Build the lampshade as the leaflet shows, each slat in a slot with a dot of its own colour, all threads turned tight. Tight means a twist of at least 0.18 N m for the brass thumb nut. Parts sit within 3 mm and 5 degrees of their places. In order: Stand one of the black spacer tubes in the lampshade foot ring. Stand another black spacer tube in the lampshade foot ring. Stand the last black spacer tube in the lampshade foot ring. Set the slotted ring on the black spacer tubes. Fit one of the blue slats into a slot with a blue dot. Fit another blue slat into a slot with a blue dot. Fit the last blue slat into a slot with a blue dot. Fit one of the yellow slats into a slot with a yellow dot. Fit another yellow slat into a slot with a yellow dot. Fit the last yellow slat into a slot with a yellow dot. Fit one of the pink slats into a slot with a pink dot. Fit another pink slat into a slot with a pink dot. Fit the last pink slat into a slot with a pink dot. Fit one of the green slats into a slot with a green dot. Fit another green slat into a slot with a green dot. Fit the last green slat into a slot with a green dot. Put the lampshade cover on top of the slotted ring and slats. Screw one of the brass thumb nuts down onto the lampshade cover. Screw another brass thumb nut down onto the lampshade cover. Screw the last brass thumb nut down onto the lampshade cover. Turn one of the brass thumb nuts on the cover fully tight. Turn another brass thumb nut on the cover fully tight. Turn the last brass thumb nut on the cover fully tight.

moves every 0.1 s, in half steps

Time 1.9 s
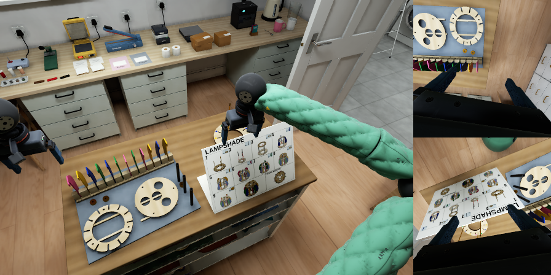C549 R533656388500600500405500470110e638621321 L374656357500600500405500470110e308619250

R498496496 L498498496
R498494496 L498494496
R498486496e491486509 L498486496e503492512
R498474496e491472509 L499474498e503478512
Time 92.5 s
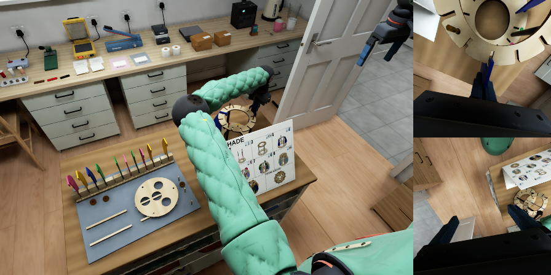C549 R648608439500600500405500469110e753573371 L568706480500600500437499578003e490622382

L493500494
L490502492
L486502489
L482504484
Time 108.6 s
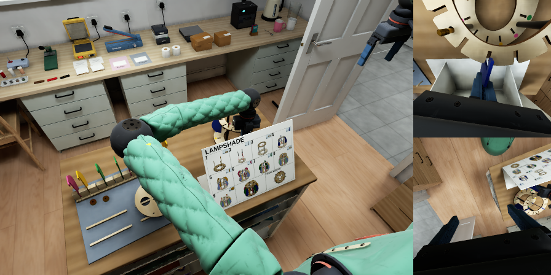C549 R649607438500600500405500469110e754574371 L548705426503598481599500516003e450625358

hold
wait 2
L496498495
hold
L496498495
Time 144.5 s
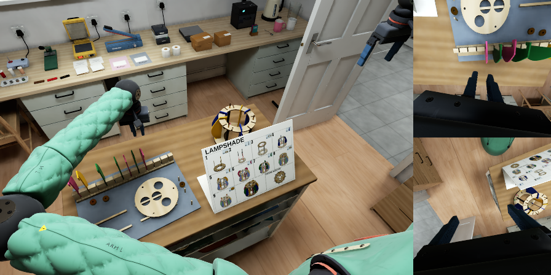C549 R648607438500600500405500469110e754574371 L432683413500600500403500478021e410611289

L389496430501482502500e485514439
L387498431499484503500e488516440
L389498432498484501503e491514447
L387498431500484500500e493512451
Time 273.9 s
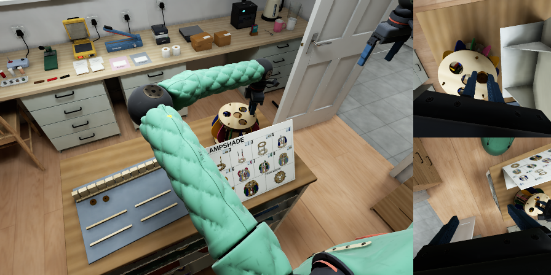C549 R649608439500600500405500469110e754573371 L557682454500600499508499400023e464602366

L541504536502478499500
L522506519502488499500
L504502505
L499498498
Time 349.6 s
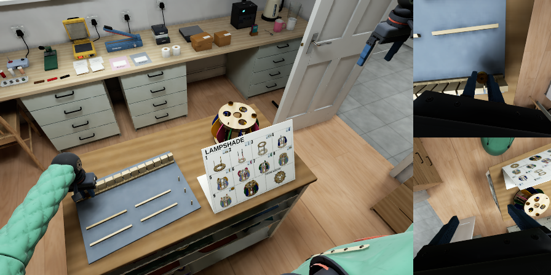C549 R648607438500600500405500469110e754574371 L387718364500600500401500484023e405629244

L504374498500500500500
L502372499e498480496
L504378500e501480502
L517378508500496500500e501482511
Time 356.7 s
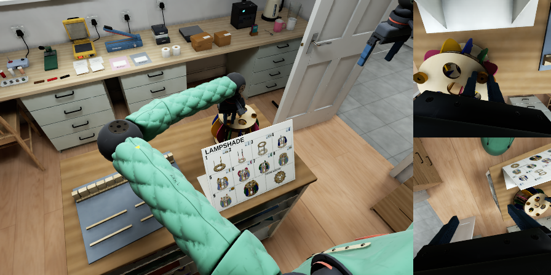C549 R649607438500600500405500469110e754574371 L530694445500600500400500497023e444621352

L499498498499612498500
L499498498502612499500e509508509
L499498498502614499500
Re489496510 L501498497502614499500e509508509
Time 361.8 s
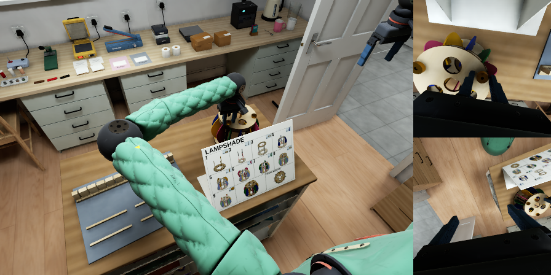C549 R649607438500600500405500469110e754574371 L530694445500600500408500461033e444620352

L498498496500386500500
L498500496500384500500e508504507
L499494498502388499500
L499496498500386500500e508500507
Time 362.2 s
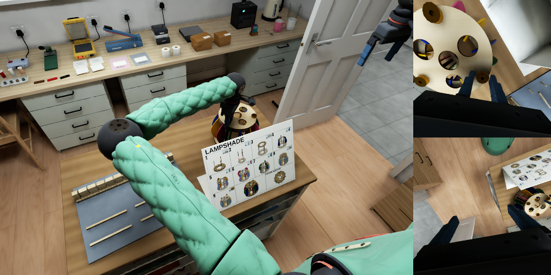C549 R649607438500600500405500469110e754574371 L530694445500600500465500406033e445620352

L500498496500388500500
L499496498500386500500e512502512
L499496498500408500479
L498496496500448500500
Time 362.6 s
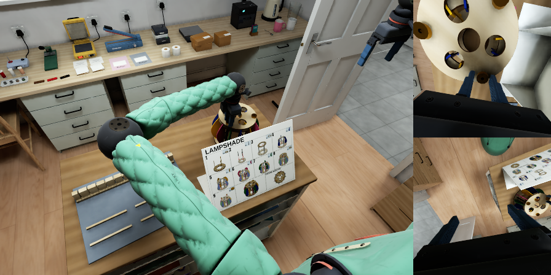C549 R649607438500600500405500469110e754574371 L530694445500600499540500408033e445619353

hold
L498498496
L498498496502522499500
L498498496502562499500e509506509
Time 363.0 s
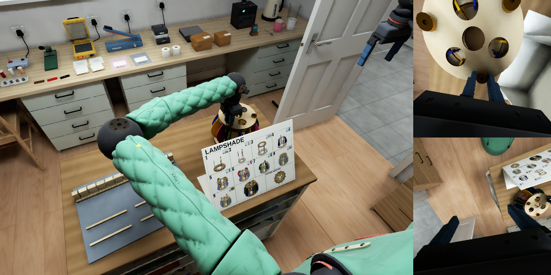C549 R649607438500600500405500469110e754574371 L530694445500600500542500409024e445619352

L498498496500598500500
L498498496500614500500
L499498498500612500500e509512509
L499498498500614500500
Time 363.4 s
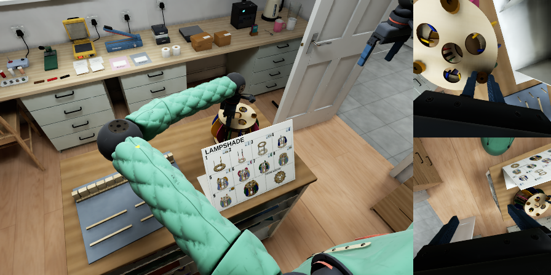C549 R649607438500600500405500469110e754574371 L530694445500600500470500405024e444620352

L499498498500612500500e509510509
L499498498500614500500
L499498498500616500500e508504507
L499498498500612500500
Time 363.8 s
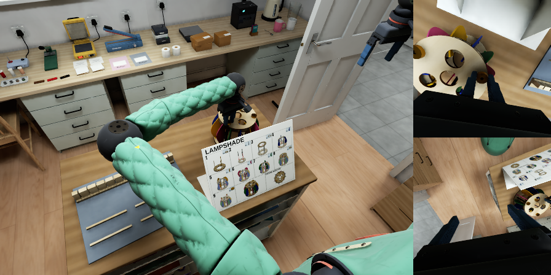C549 R648608438500600500405500469110e754574371 L530694445500600500410500456024e444620352

L499498498500612500500e509510509
L499498498502612499500
L499498498502614499500e509508509
L501498497500614500500
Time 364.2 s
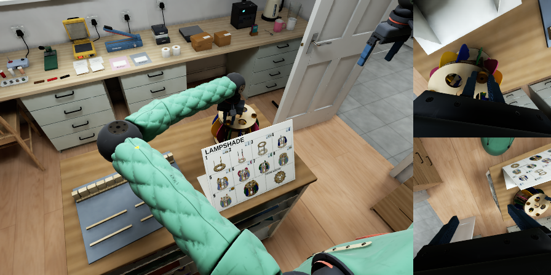C549 R649608438500600500405500469110e754573371 L530694445500600500406500534024e444621352

L501498497500612500500e512506512
L501498497500614500500
L501498497500612500500
L501498497500612500500e509512509
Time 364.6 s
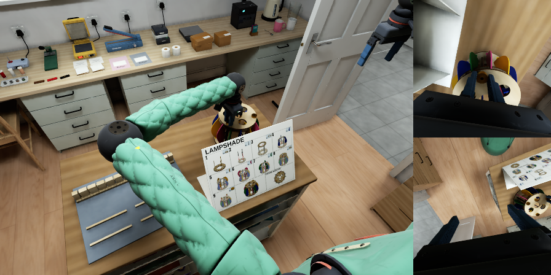C549 R649607438500600500405500469110e754574371 L530694445500600500459500591024e444622352

L500498496502614499500e509508509
L498498496502614499500
L498498496500612500500e509510509
L498498496500612500500
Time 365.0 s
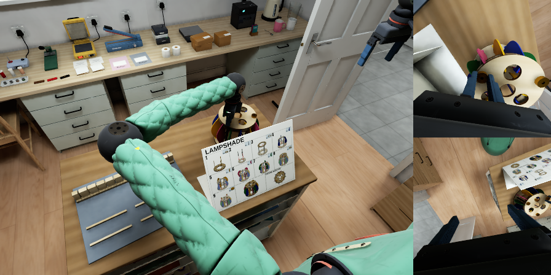C549 R649607438500600500405500469110e754573371 L530694445500600500537500593023e444622352

Re489494510 L498498496500614500500e509506509
L498498496500612500500
L498498496500614500500e508504507
L498498496500616500500
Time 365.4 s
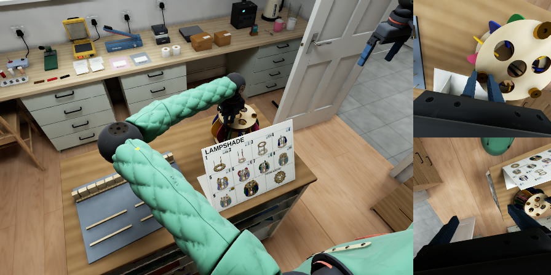C549 R649607438500600500405500469110e754573371 L530694445500600500593500537023e444622352

L498498496500614500500
L498498496500612500500e509512509
L498498496500608500510
L498498496500578500500e512502512
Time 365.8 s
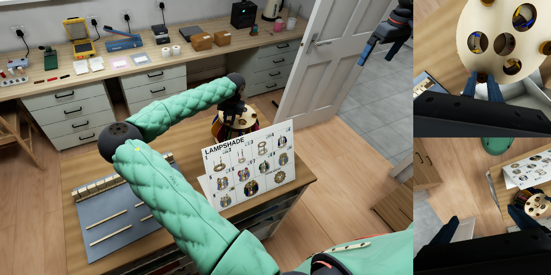C549 R649607438500600500405500469110e754573371 L530694445500600500592500460029e444623352

L498498496500536500500
L499496498500508500500
hold
hold
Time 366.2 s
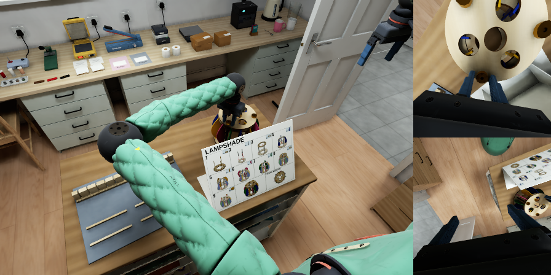C549 R649607438500600500405500469110e754574371 L530694445500600500584500446033e444622352

hold
L499496498500456500500
L499496498500410500500e512506512
L499498498500388500500
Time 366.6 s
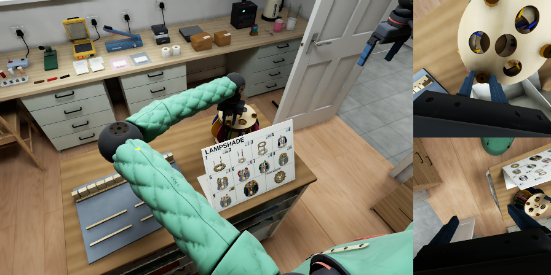C549 R649608438500600500405500469110e754574371 L530694445500600500598500483033e444622352

L498498496500386500500e509502509
L498496496500386500500
L498496496500388500500
L498500496500386500500e508506507
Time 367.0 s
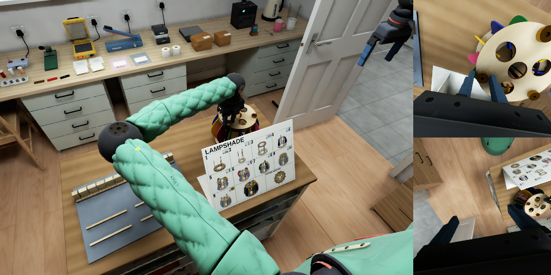C549 R649608438500600500405500469110e754574371 L530694445500600500581500559033e444622352

L499496498500388500500
L499496498500388500500
L500496496500386500500e509504509
L498498496500384500500
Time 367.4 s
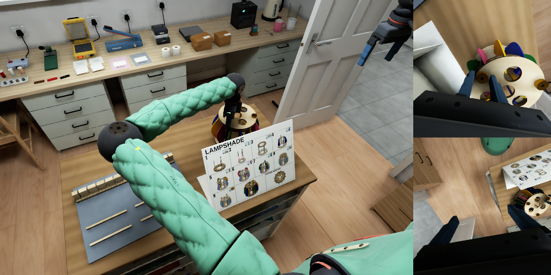C549 R649607438500600500405500469110e754574371 L530694445500600500513500599033e444622352

L498496496500386500500e512496512
L498500496500386500500
L499496498500386500500
L499498498500386500500e509508509
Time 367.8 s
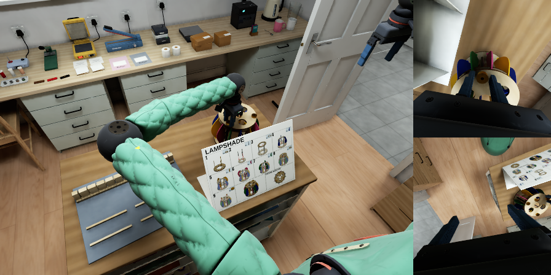C549 R649607438500600500405500469110e754574371 L530694445500600500438500578033e444621352

L498498496500388500500
L498496496500386500500e512496512
L498498496500386500500
L499494498500386500500
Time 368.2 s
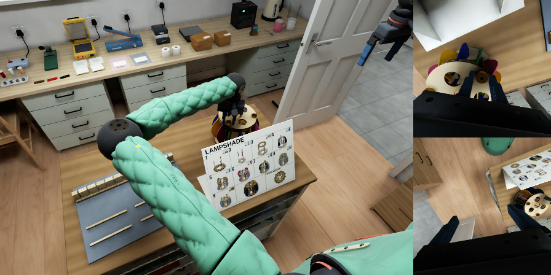C549 R649607438500600500405500469110e754574371 L530694445500600500400500509033e445619352

L500498496499388498500e509508509
L499498498500386500500
L499498498500386500500e512500512
L500498496500388500500
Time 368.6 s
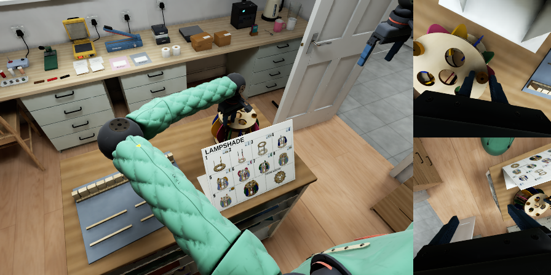C549 R649608438500600500405500469110e754574371 L530694445500600500425500434033e445619353

L498496496502386499500e508500507
L498496496500388500500
L499496498500386500500e512500512
L499496498500386500500
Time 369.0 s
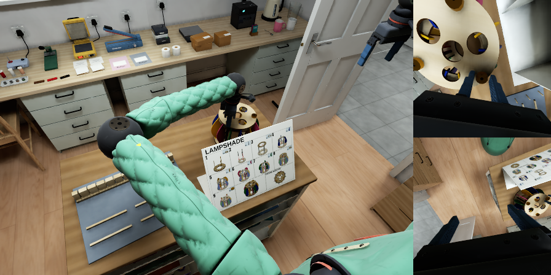C549 R649607438500600500405500469110e754574371 L530694445500600499495499400033e445618353

L499496498500388500500e508498507
L498498496500408500479
L498496496500448500500
L498498496
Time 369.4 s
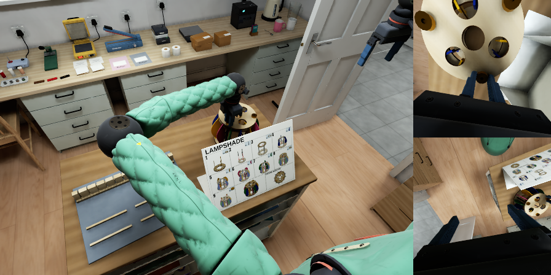C549 R649607438500600500405500469110e754574371 L530694445500600499546499411024e445617353

hold
hold
hold
L499498498502520499500
L499498498502562499500
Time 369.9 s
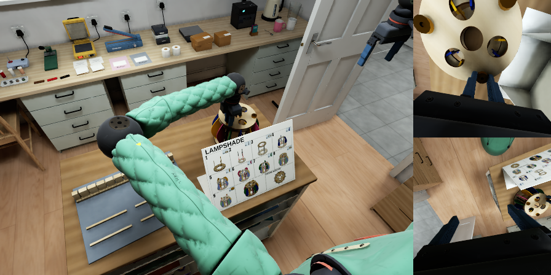C549 R649607438500600500405500469110e754574371 L530694445500600500536499407023e445617352

L498498496502596499500e509508509
L498498496500610500500
L499498498500614500500
L499498498502614499500e510516511
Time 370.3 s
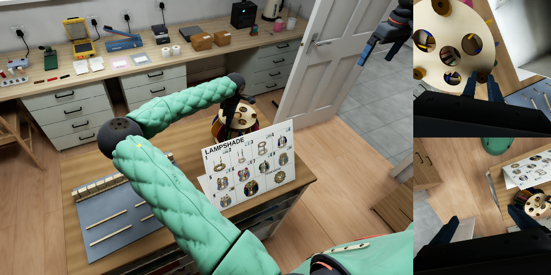C549 R649607438500600500405500469110e754574371 L530694445500600500461500408023e445619352

L499498498502612499500
L499498498502614499500e509508509
L499498498502612499500
L499498498502616499500
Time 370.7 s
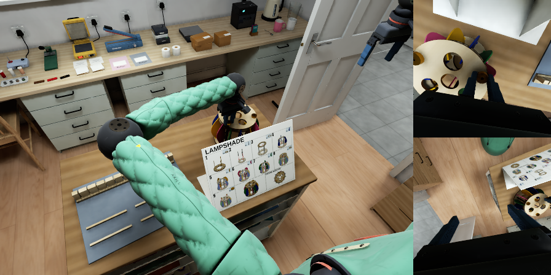C549 R649607438500600500405500469110e754574371 L530694445500600500407500464023e445619352

L499498498502614499500e509510509
L499498498502614499500
L499498498500612500500
L499498498500614500500e509510509
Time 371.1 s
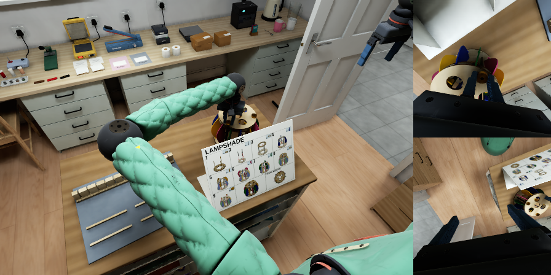C549 R649607438500600500405500469110e754574371 L530694445500600500410500543023e445620352

L499498498500616500500
L500498496500612500500e509508509
L500498496500612500500
L500498496500614500500e509510509
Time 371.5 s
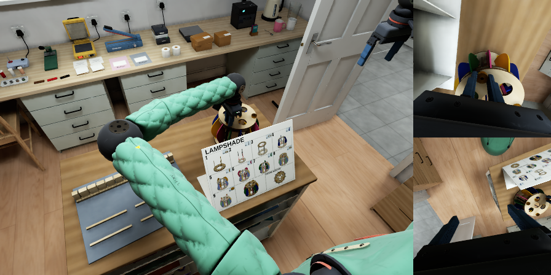C549 R649607438500600500405500469110e754574371 L530694445500600500468500595023e444621352

L498498496499614498500
L498498496499614498500e509512509
L498498496500614500500
L500498496500612500500e509510509
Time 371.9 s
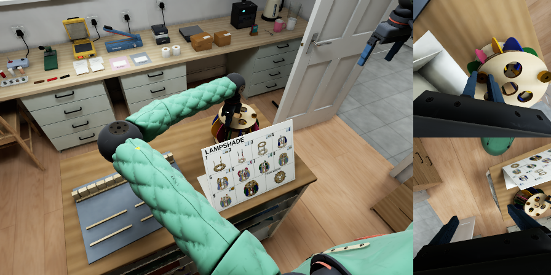C549 R649607438500600500405500469110e754574371 L530694445500600500547500588023e444622352

L500498496500612500500
L501498497500614500500e512506512
L499498498500614500500
L499498498500612500500e509510509
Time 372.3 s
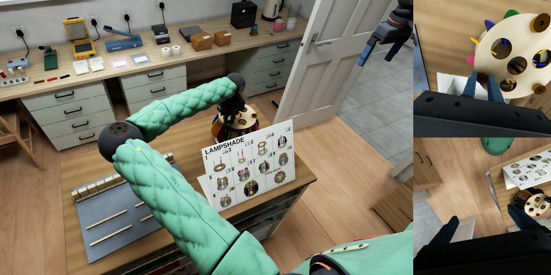C549 R649607438500600500405500469110e754575371 L530694445500600500596500527023e444622352

L498498496500612500500
Re490492511 L498498496500612500500e509506509
L498498496500610500510
L498498496500580500500
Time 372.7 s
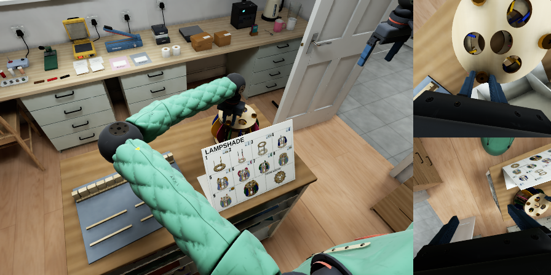C549 R649608438500600500405500469110e754573371 L530695445500600500588500452033e444622352

L498498496500536500500
hold
hold
hold
Re489498510 L499496498500454500500e511502510
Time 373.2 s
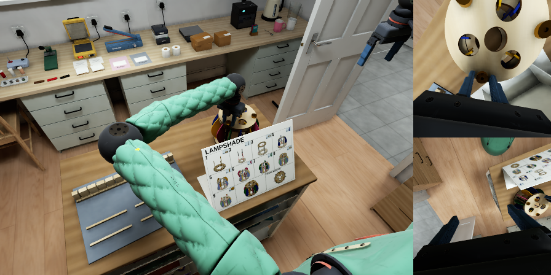C549 R649607438500600500405500469110e754573371 L530695445500600500584500446033e444623352

L499496498500410500500
L501496497500388500500e508500507
L498498496500390500500
L498498496500386500500e508500507
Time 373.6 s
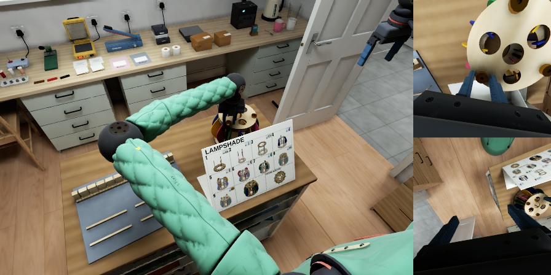C549 R649607438500600500405500469110e754573370 L530695445500600499599500512033e444622352

L498498496500384500500
L499496498500388500500
L499496498500388500500e509506509
L499496498500386500500
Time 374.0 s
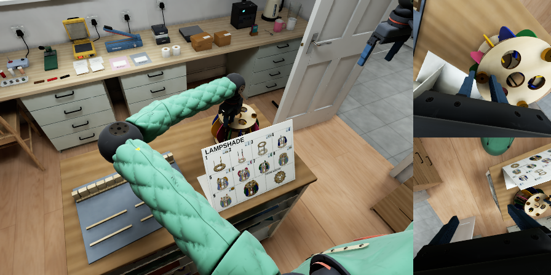C549 R649607438500600500405500469110e754574370 L530695445500600499560500580033e444622352

L499496498500386500500e508496507
L498500496500386500500
L498496496500388500500
L498496496500388500500e509506509
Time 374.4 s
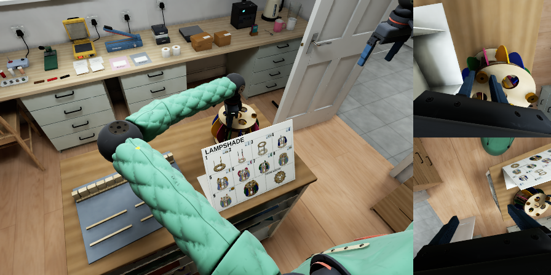C549 R649607438500600500405500469110e754574370 L530695445501600500483500599033e444621352

L498498496500386500500e512500512
L499496498499386498500
L501498497499386498500e512504512
L499496498500388500500
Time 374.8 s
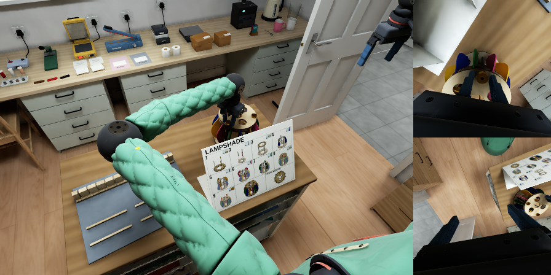C549 R649607438500600500405500469110e754574370 L530695445501600500417501556033e444620352

L498498496500386500500e509502509
L498498496500388500500
L498496496499386498500e509504509
L498498496499388498500
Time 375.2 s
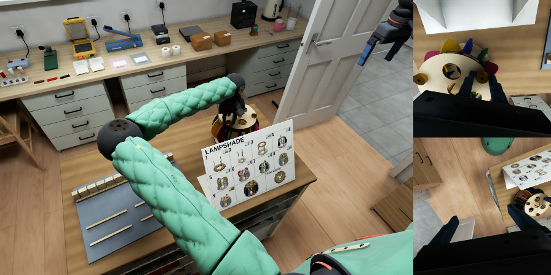C549 R649607438500600500405500469110e754573370 L530695445501600500402501479033e444620352

L499496498500388500500e512498512
L499498498500388500500
L499496498500386500500e512500512
L497498495500386500500
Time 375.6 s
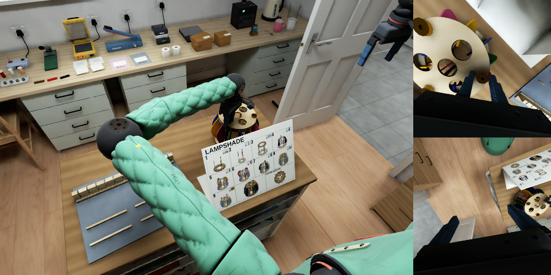C549 R649608438500600500405500469110e754573370 L530695445500600500447501415033e445619352

L498496496500386500500e512500512
L498496496500386500500
L499496498500386500500e512500512
L498498496500406500479
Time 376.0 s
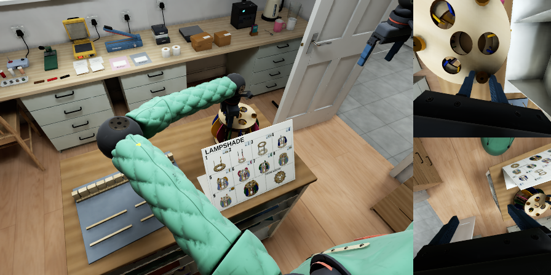C549 R649607438500600500405500469110e754573370 L530695445500600500525500403033e445617352

L499496498500450500500
hold
hold
L498498496500522500500
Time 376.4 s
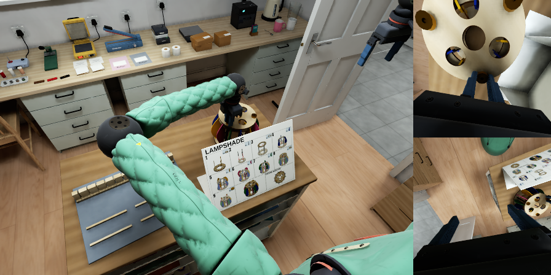C549 R649607438500600500405500469110e754573370 L530695445500600500546500411023e445617352

L498498496500564500500e509508509
L498498496500598500500
L499498498500612500500e509510509
L499498498500612500500
